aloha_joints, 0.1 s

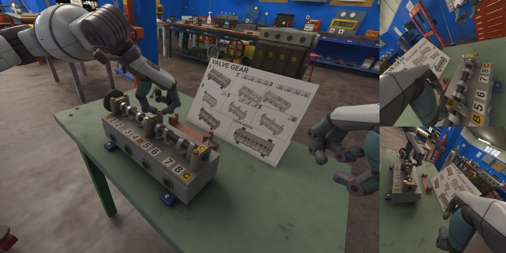R joints 143 80 -88 106 110 -72 -18, 666 -414 221, -1 0 -100, 70 72 0, 10, tips 24 37 133, 26 80 135, 9 54 92. L joints 129 44 -77 124 76 -73 42, 643 10 167, -1 0 -100, -77 64 0, 1, tips 24 -42 133, 27 -71 136, 9 -56 79. Torso joints 285. Base. Camera 341 -347 448, 64 50 -58, 65 -76 6
[2.245, 0.774, -1.344, 2.158, 1.330, -1.274, 0.730, 0.01, 0.024, -0.042, 0.133, 0.027, -0.071, 0.136, 0.009, -0.056, 0.079, 2.501, 1.389, -1.544, 1.846, 1.924, -1.260, -0.321, 0.08, 0.024, 0.037, 0.133, 0.026, 0.080, 0.135, 0.009, 0.054, 0.092, 0.285, 0.000, 0.000, 0.000]

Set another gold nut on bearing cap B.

[2.241, 0.780, -1.344, 2.152, 1.332, -1.269, 0.717, 0.02, 0.024, -0.041, 0.133, 0.028, -0.072, 0.135, 0.009, -0.055, 0.079, 2.501, 1.388, -1.544, 1.846, 1.923, -1.260, -0.320, 0.08, 0.024, 0.036, 0.133, 0.026, 0.080, 0.135, 0.009, 0.054, 0.093, 0.285, 0.000, 0.000, 0.000]
